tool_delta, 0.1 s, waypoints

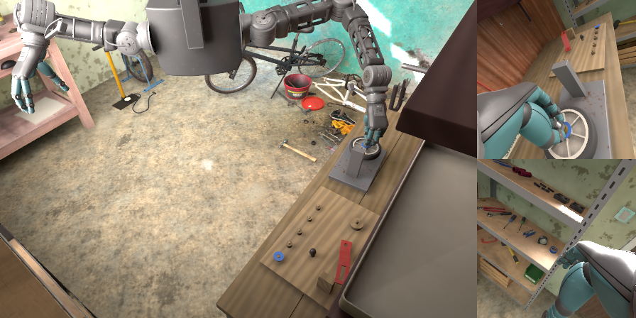R -561 479 757, 12 99 -8, -49 -1 -87, 96, tips 15 -12 123, 21 106 124, 4 106 125, -13 107 122. L 421 788 867, -1 100 1, -1 -1 100, 9, tips 15 -35 124, 24 -61 126, 6 -57 125, -10 -42 56. Base. Camera 882, -4 70 71, 100 6 0

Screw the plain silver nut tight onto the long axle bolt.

R500500500 L500500500500500517491t501489496i499507498m500503500r500501501 B501500500
